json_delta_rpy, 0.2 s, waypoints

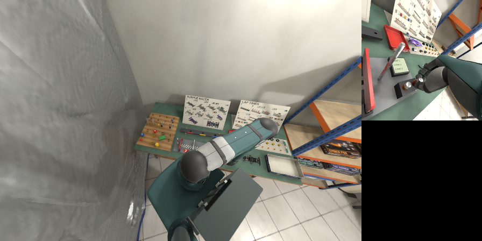R -32 -430 66, -2 -12 -99, -26 -96 12, 5, tips 14 37 124, 23 58 125, 6 57 125. Base. Camera -4 125 1053, 45 -38 -81, -65 -76 0

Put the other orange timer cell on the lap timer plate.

{"arm": {"position": {"x": -0.1, "y": -0.1, "z": -3.1}, "rotation": {"roll": 0.0, "pitch": 0.1, "yaw": -0.1}, "grip": 0.00, "thumb": {"thumb_x": 0.8, "thumb_y": 11.3, "thumb_z": -3.5}, "index": {"index_x": -0.9, "index_y": -6.2, "index_z": -1.6}, "middle": {"middle_x": -0.2, "middle_y": -5.9, "middle_z": -2.6}}, "base": {"forward": -0.1, "left": 0.0, "turn_left": 0.0}}
